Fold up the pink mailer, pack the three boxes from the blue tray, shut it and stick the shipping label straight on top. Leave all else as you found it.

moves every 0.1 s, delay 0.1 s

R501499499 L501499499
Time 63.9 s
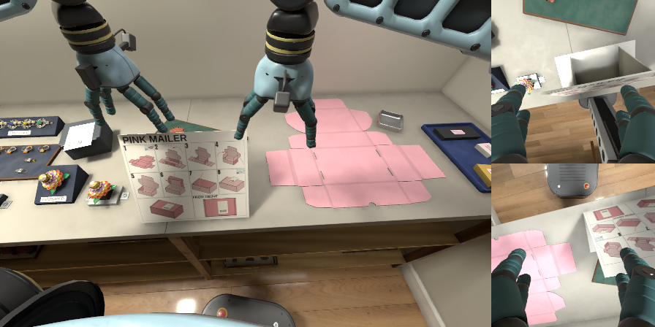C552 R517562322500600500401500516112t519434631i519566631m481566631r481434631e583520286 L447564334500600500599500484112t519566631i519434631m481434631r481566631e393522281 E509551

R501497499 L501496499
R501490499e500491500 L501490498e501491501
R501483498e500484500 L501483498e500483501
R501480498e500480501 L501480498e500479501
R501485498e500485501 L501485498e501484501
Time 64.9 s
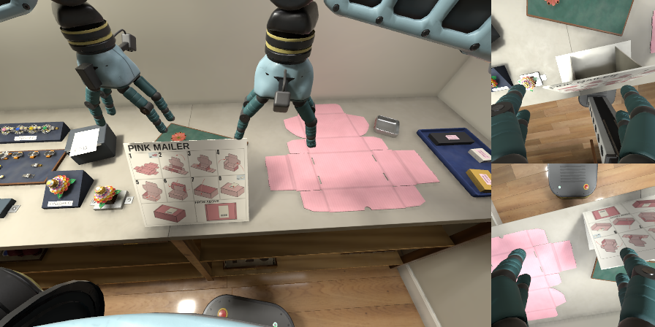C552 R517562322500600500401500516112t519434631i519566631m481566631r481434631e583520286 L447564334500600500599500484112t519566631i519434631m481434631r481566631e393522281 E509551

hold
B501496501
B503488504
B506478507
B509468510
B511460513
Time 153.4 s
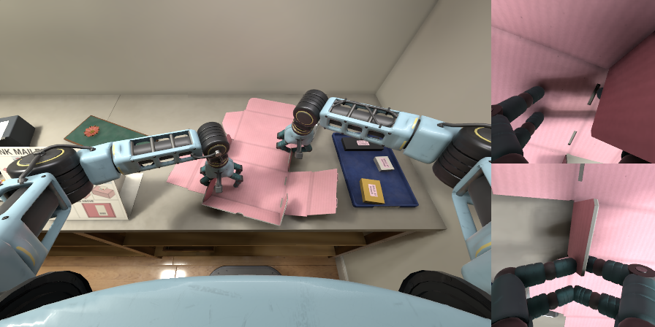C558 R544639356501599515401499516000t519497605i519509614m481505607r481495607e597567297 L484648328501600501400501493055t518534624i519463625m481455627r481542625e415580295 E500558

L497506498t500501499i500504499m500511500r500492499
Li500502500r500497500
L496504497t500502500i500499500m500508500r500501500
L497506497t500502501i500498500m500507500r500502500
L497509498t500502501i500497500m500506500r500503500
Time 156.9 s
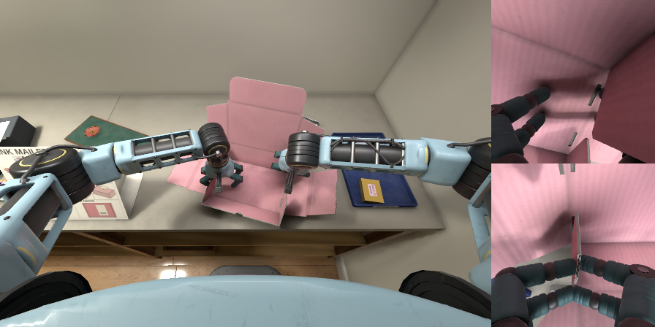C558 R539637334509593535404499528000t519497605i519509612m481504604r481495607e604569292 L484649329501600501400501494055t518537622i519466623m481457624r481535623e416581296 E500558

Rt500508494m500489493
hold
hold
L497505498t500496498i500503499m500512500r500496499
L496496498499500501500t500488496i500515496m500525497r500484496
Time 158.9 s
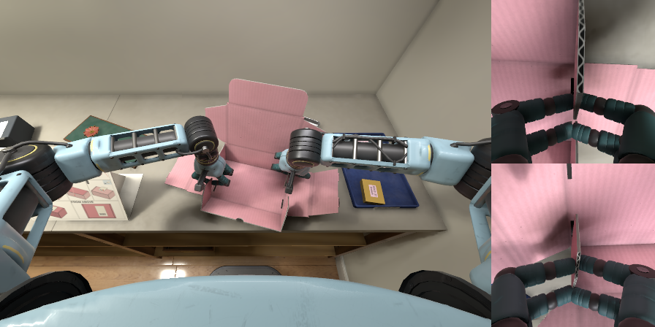C559 R539636333508594533404498528000t519497605i519509612m481504605r481495607e605568290 L478641325500600501403500522000t519508609i519496606m481495607r481504606e409576293 E500558

R500506495498499499500 L497500496506503499500
R500510493497498499500 L494500492511505497500
R500510493497498499500 L493502488517505495500
L494503487520503494500
L496504490522501494500
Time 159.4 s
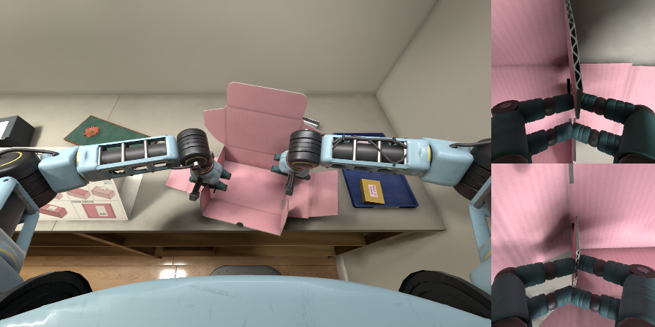C558 R539637332509594532404500527000t519497605i519509612m481504603r481495606e605569291 L477642323507597523404500528000t519508609i519495606m481495607r481504606e402576288 E500558

L498505493522500494500
L499508495521500494500i500513490
L499510497520501494500t500487489i500514490
L499511498514501496500
hold
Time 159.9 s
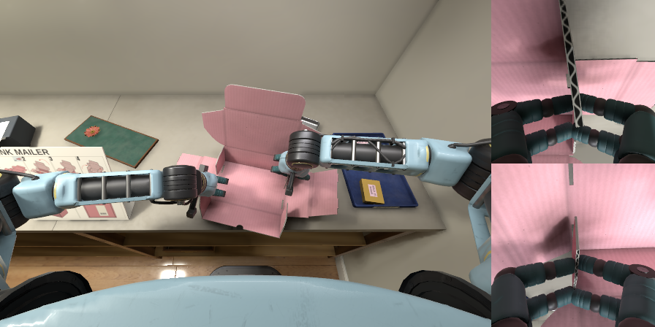C558 R539637332509594533404500527000t519497605i519509612m481504603r481495606e605569291 L476641323514587547404501528000t518507607i519495604m481495607r481504606e396578280 E500558

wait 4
Lt500489493i500514492
hold
hold
L498512496502499500500t500494497i500507497m500508494r500493495
L498511494502498500500t501500500i500500501m500499500r500500499
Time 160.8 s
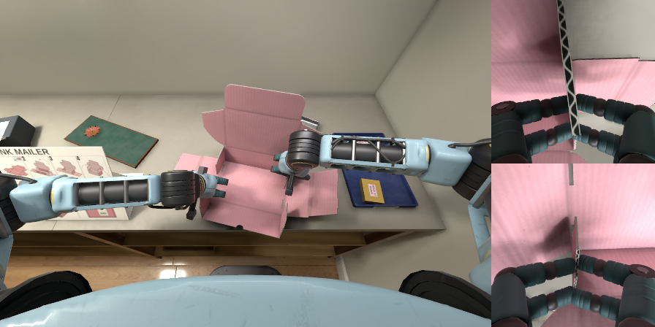C558 R539637332509594533404500527000t519497605i519509612m481504602r481495606e605569291 L476641322515586548404501528000t518507606i519494603m481494608r481505606e395578280 E500558

L498510491502497500500t500502500i500498500m500498500r500502500
L498506491t500504500i500496500m500496499r500504499
L499501491502498500500t500508501i500491502m500492500r500509501
L499499492501498500500t500509502i500489504m500492501r500509502
Lt500505501i500493504m500493501r500508502
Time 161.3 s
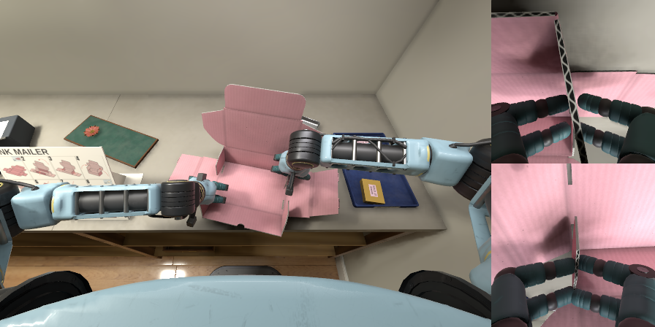C558 R539637332509594532404500527000t519497605i519509612m481504602r481495606e605569291 L476643318513586550403500525013t519515608i519486605m481487608r481513607e395580278 E500558

Lt500502501i500497503m500496501r500506502
Lr500505502
Lr500502501
Li500500501
Lr500499499
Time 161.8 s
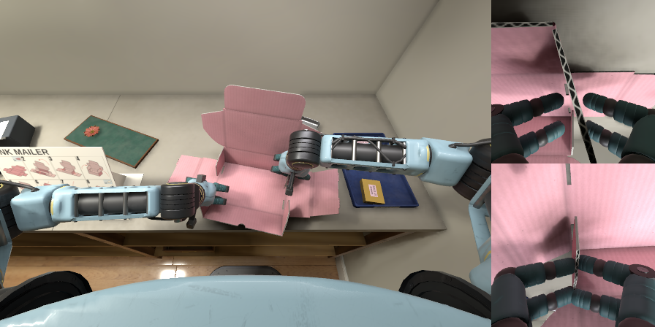C558 R539637332509594532404500527000t519497605i519509612m481504602r481495606e605569291 L476643318513586550403500524018t519517609i519483609m481483609r481519609e395580278 E500558

hold
L501500499
L501499498r500499500
hold
hold
hold
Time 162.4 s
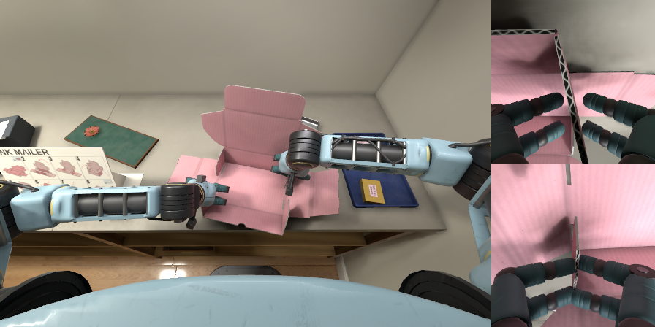C558 R539637332509594532404500527000t519497605i519509612m481504602r481495606e605569291 L476643318513586550403500524019t519517609i519483609m481483609r481518609e395580277 E500558

hold
L501501495500498500500t500495500i500505500m500505500r500495500e502499503
L502501491500497500500e503502502
L502500492t500495500i500505500m500505500r500495500
Lt500495500i500505500m500505500r500495500
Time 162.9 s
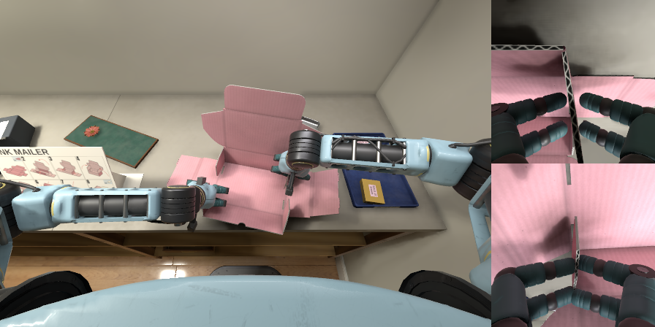C558 R539637332509594532404500527000t519497605i519509612m481504602r481495606e605569291 L476643315512586550402500522008t519512609i519488609m481488609r481513609e396580278 E500558

Lt500495500i500505500m500505500r500495500
Lt500495500i500505500m500505500r500495500
Lt500495500i500503500m500505500r500495500
Lt500499499i500502498m500502499r500498498
Lt500497497i500508494m500506495r500493494
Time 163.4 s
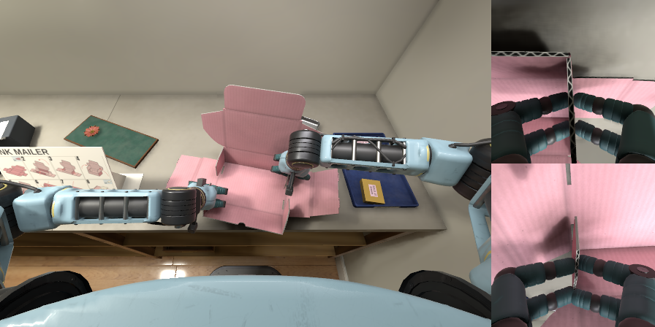C558 R539637332509594532404500527000t519497605i519509612m481504602r481495606e605569291 L476643315512586550402500522000t519507609i519491610m481493609r481509610e396580278 E500558

Lt500494493i500512489m500511490r500488489
Lt500493494i500513489m500512490r500487489
Lm500510491r500488490
Li500512491
Lr500489491
hold
L500500499499500501500
L501501502493500502500
L502502505486500504500
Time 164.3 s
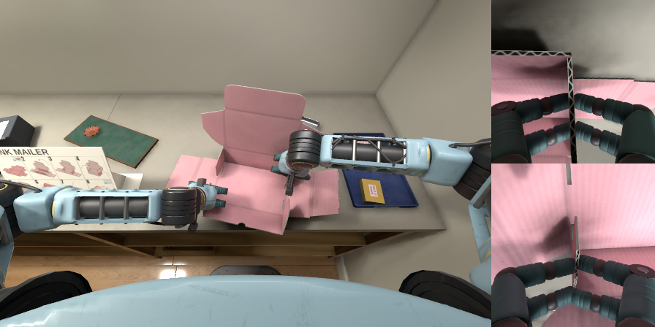C558 R539637332509594532404500527000t519497605i519509612m481504602r481495606e605569291 L476643315511586549402500521000t519506607i519492608m481494607r481507608e396580279 E500558

L503502507480500505500
L503503507478500505500
L503505508479500505500
L504507509480500504500
L504511510482500503500
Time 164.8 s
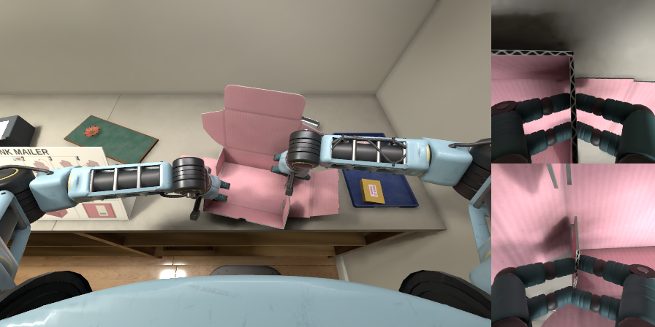C558 R539637332509594532404500527000t519497605i519509612m481504602r481495606e605569291 L477645318504598522402499521000t519506607i519493608m481494607r481507608e403579287 E500558

L504515511485500503500e519502514
L503520510489500503500e518503512
L503522509492500502500t500494498i500509495
L502519507496500501500i500510495
L500515504
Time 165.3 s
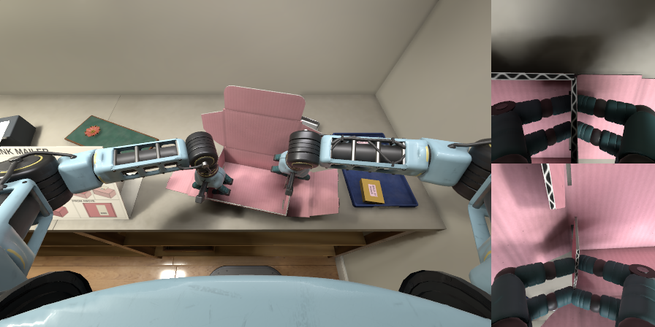C558 R539637333509594533404500527000t519497605i519509612m481504602r481495606e605569292 L478649322500600500402500522000t519506604i519494602m481494608r481507608e410580293 E500558

hold
Lt500494499i500509499m500511490r500489490
hold
Lt500496499i500507499m500509492r500491492
L500513501505499499500t500499500i500502500m500503498r500497498
L499515501506500499500t500501500i500499500m500499500r500501500
